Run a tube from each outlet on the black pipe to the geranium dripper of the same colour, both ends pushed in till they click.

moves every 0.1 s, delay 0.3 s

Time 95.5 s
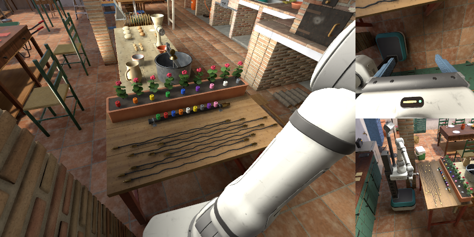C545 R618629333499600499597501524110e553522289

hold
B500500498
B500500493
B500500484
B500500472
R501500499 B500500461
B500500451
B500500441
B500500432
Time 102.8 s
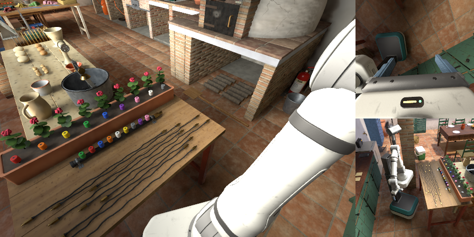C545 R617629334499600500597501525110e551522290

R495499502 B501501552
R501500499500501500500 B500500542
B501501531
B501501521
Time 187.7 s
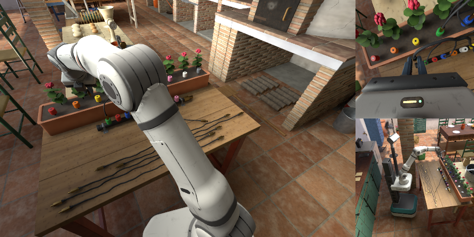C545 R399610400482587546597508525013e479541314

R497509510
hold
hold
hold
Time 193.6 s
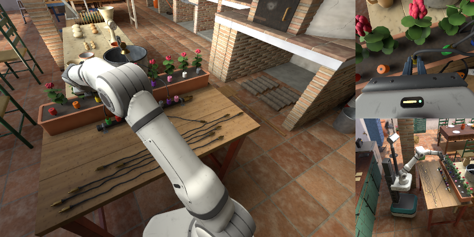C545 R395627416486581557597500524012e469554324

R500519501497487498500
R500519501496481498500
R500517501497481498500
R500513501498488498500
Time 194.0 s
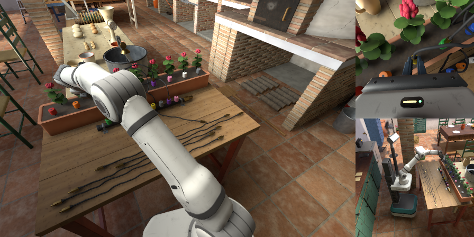C545 R395627416494581559600500509012e466557324

R500507500498495499500
R500503500499499499500
R500499500
hold
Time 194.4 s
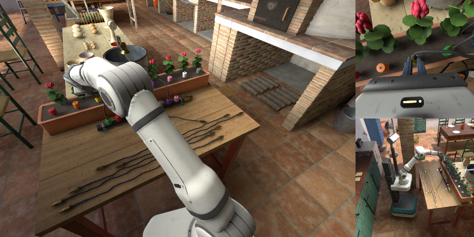C545 R395627416481581556595500532012e471553324

hold
hold
hold
hold
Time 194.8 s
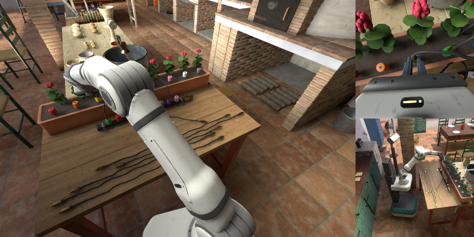C545 R395627415482581555595499532012e472552323

R500499500500500500515
hold
hold
hold
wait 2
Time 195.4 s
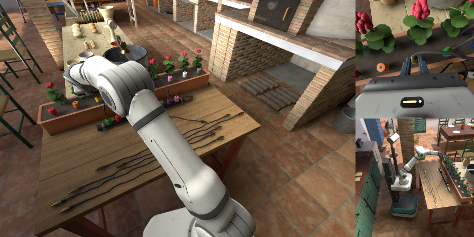C545 R395627415482581555595499532024e472552323

R502495496
R503487490
R506476480
R510468469499499499500
R520466461496497495515
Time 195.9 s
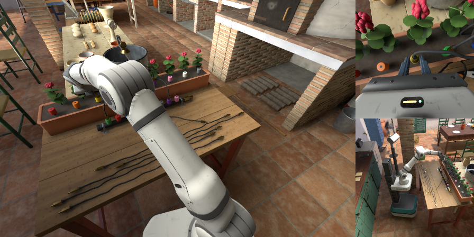C545 R396625414482581555595499532027e472552322

R532470458492494491500
R546480465488491487500
R559490478486490484500
R567498490485489483500
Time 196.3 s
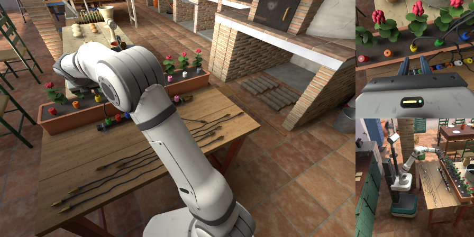C545 R402613401484584552593496535034e479541314

R570503498485489483500
R571505502485489483500
R571507505485489482500
R571508506485489482500
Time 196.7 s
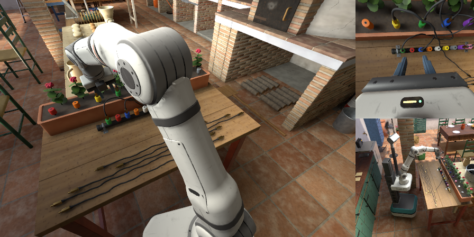C545 R427609393497594533585485551042e491532309

R571508507485489482500
R572508507485489482500
R572508507485489482500
R572508507486489482500
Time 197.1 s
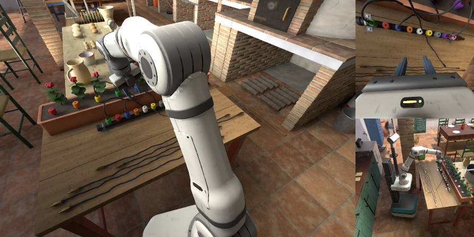C545 R456612394517598514571478567042e498531313

R572508507486489482500
R571508507485489482500
R571510508485489482500
R570515508485489482500
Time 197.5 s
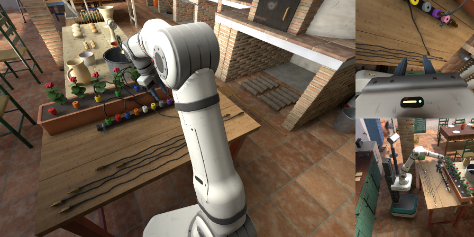C545 R486615397539592499553478582042e503532319

R568519507485489482500
R560529506486489483500
R549541505486489483500
R532550504488491486500
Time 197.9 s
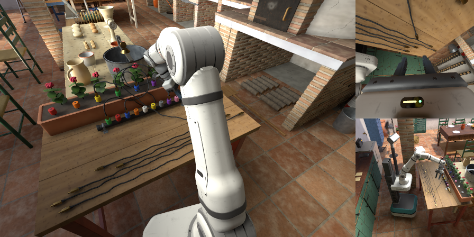C545 R515619400562578489534486593042e507536326

R514554503492494490500
R504547501496496494500
R500534500
R500520499
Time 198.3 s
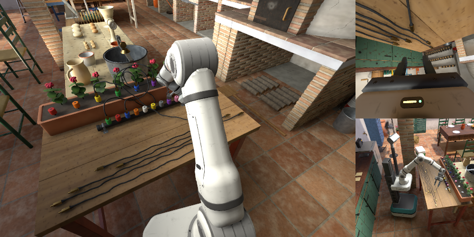C545 R532637402578561485520498598042e508544338

hold
R500502500500500500500
hold
hold
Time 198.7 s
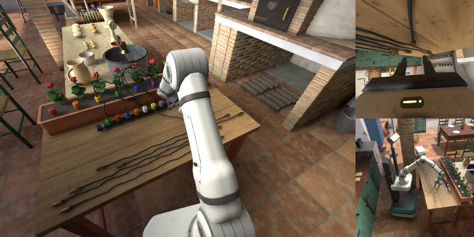C545 R532649402581557486517500599042e505553345

hold
R503508499500500500485
R506518499
R507524499
R505524499
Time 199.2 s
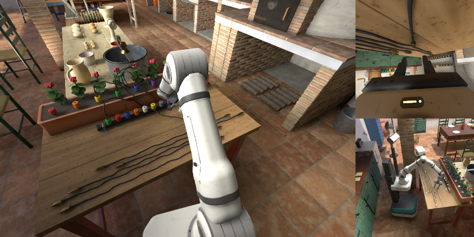C545 R532650402581557486517500599042e505553345

R503518499
R502511499500499500473
hold
R500502500
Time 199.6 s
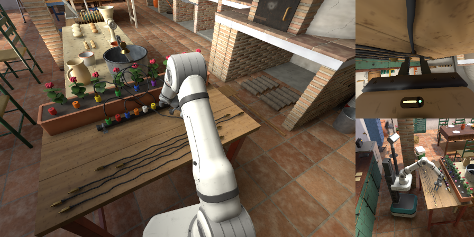C545 R534658402581557486517500599027e505557349

hold
R500500501500500501500
R500492501
R500480501500500502500
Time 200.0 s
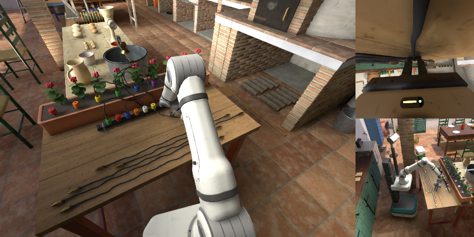C545 R535661402581557487516500599013e505559350

R500466500502501508500
R499458500504501515500
R494456502505501521500
R485459504506502524500
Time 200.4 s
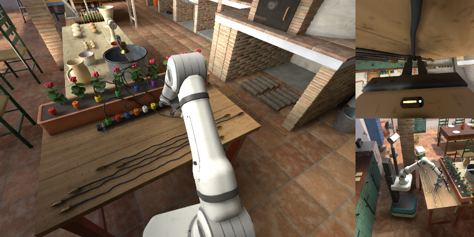C545 R535657402580558486516500599013e506556348

R474467508506502524500
R465474511506501525500
R460481512506501525500
R459485513506502525500
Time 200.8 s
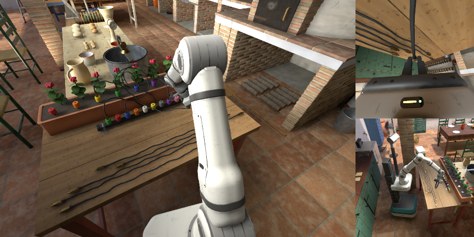C545 R532640403561579490519498598013e513541335

R457489513506502525500
R456492514506502526500
R455494514506502526500
R455496513506501526500
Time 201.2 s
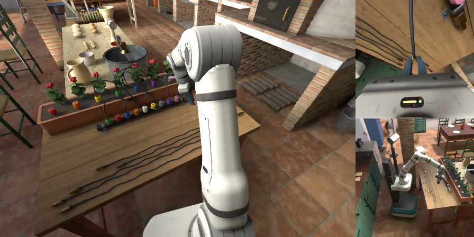C545 R516631407529596496522497598013e516535328

R455500513506501525500
R455503513506502525500
R455508514506502526500
R457512513506502525500
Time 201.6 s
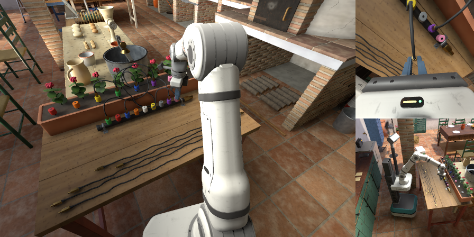C545 R497628413492600504525498597013e518534326

R459519513505501521500
R462524511504501516500
R471523508502501509500
R481517505
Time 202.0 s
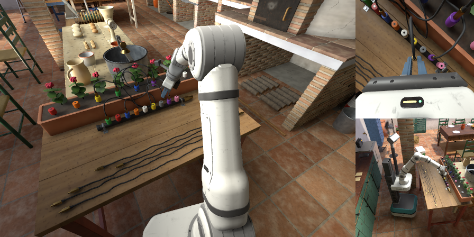C545 R478630419458590513528499596013e518536329

R490509502
hold
hold
hold
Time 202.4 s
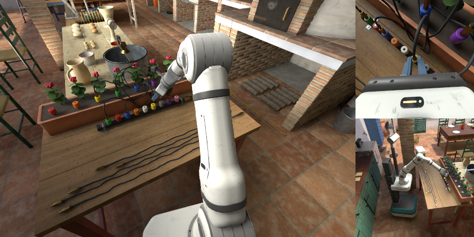C545 R466639423445582517529500596013e514541336

hold
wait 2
R503505499500500501500
R504509498500500502500
R502509499499500502500
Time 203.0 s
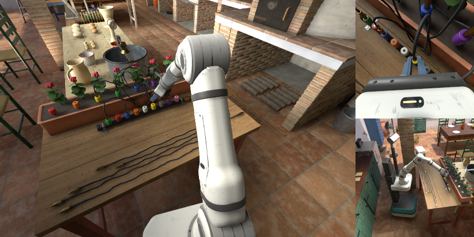C545 R465640423445582517529500596013e514542336

R498505501
R497503501
R497502501
R497503500
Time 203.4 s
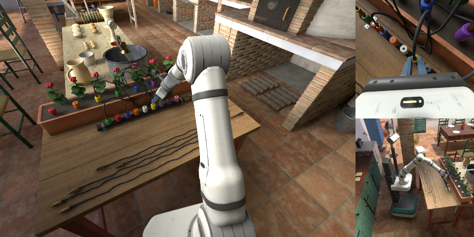C545 R466643422444581516529501596013e515543337

R498504500
R499505500
R499508500
R499511500500500499500
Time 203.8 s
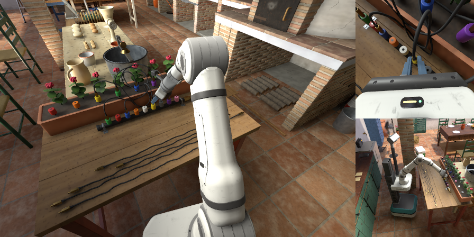C545 R465644423444581516529501596013e514544338

R498514500499501498500
R498515500499507498500
R498517500499514498500
R498518500498522498500
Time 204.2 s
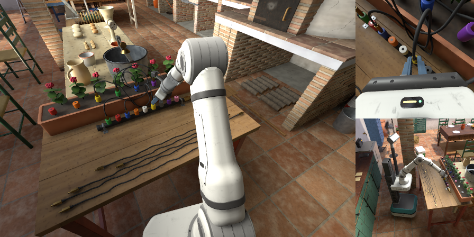C545 R465645423443581517530500596013e514544339

R499518500497527498500
R499516500497522498500
R499516500498511498500
R500517500498495498500
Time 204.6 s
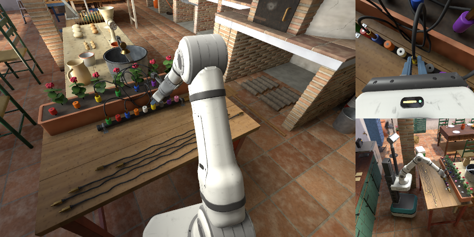C545 R464646423449581530551500586014e512542337

R500518500498482498500
R500519500498476498500
R500519500498475498500
R500518500498482497500
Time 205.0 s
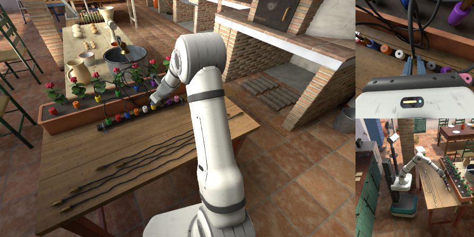C545 R464647424452581534558500582012e511540335

R500517500499490497500
R500512500499495498500
R500506499499498499500
R501502499499499500500
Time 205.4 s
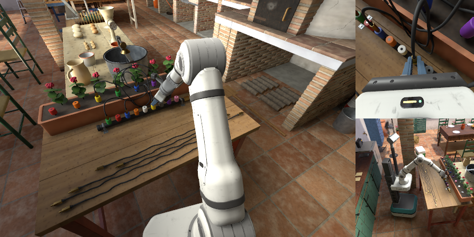C545 R464647424444581518532500595012e513545340

R501499499
hold
R501498499
hold
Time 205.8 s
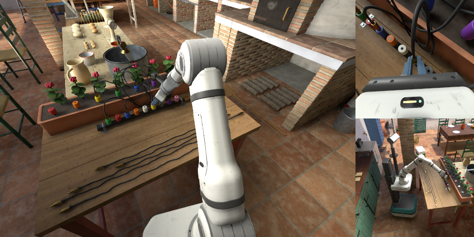C545 R465647423443581517530501596012e514545340

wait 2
R501499499500500500510
R501499499500500500506
R501497499
R500495500500500500478
hold
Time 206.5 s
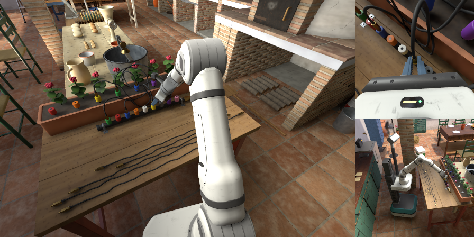C545 R465647423444581517529501596014e514545340

hold
hold
hold
R499501500500500500500
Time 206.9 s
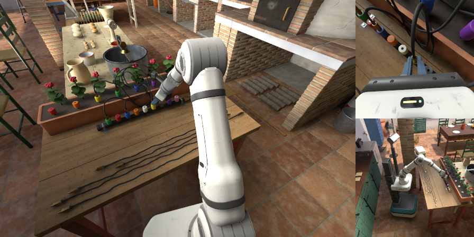C545 R465646422444581517530501596012e514544339

R499505500500500499500
R499509500499502499500
R499513500499505499500
R498515500499512498500
R498517500498518498500
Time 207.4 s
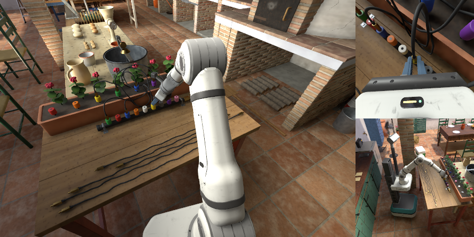C545 R465646423444581517530501595012e513545340

R498517500498518498500
R498517500498512498500
R498517501498500498500
R498517501497488498500
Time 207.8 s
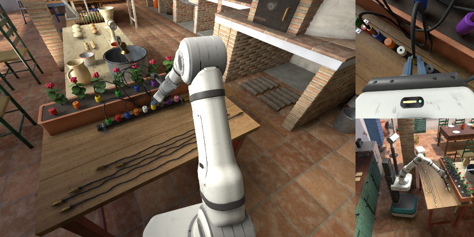C545 R464647424447581526544500590012e512543338

R498517501498481497500
R498516500498481497500
R499511500499488498500
R499506500499495499500
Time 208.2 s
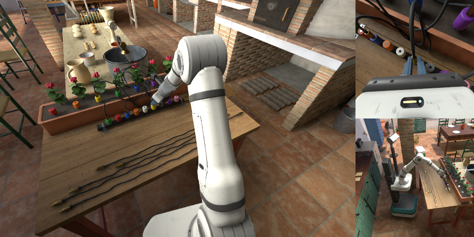C545 R464647424447581527546501589012e512542338

R499502500500498499500
R499498499500499500500
R500497499
hold
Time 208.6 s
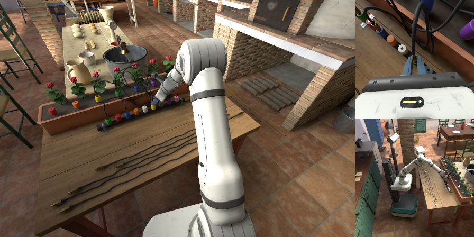C545 R465647423444581517530501595012e514545340

hold
hold
hold
R500497499500500500515
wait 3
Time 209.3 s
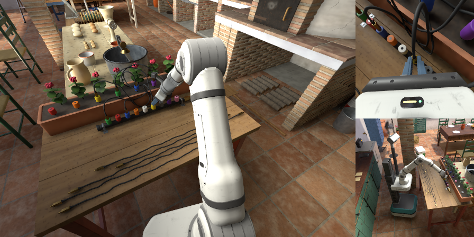C545 R465647422444581516529501596012e514545339

hold
R500501500
R503496499
R509487497
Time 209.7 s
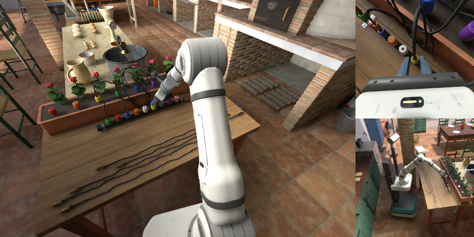C545 R465646422444581517529501596027e514544339

R519476494500499499500
R530466491501498497500
R541465490501496491515
R548473491501494482500
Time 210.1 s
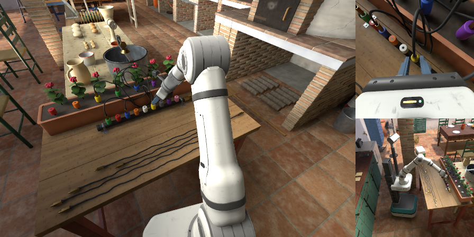C545 R467642422444581517529501596027e515543338

R552483493502492476500
R554490495502491474500
R555494495502490474500
R555496496502490474500
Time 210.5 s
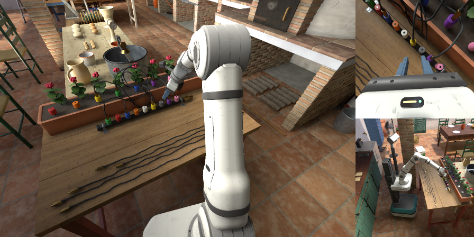C545 R485630418458590515522494597038e520535329

R555497496503490474500
R555499496503491474500
R554500497502491474500
R554500497502490474500
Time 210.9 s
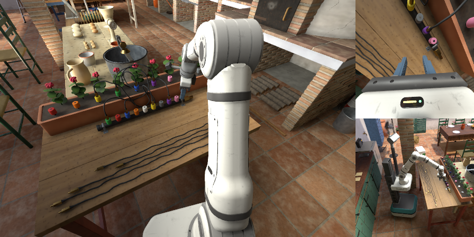C545 R508627416491598515504486599042e523532324

R555501497502490474500
R555502497503491474500
R554505497503491474500
R553508497502490474500
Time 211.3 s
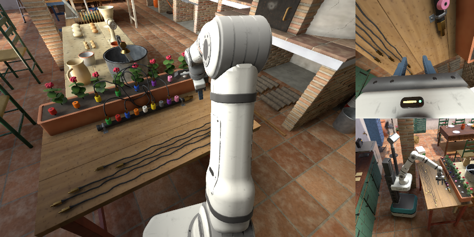C545 R531627415524595519485484598042e524530321

R552513497502490474500
R548520497503491474500
R537530498502491477500
R523541499502492481500
